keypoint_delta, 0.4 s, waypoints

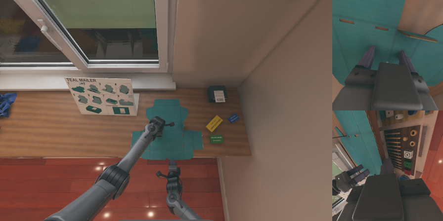R 40 990 24, 0 71 70, 0 70 -71, 0. L -49 966 215, -1 100 0, 0 0 100, 70. Base. Head 0 69. Camera 1721, 0 93 36, 100 0 0

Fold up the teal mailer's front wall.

R502462508500499500500499500 L501506500498499505498500496 B500500500 E501500
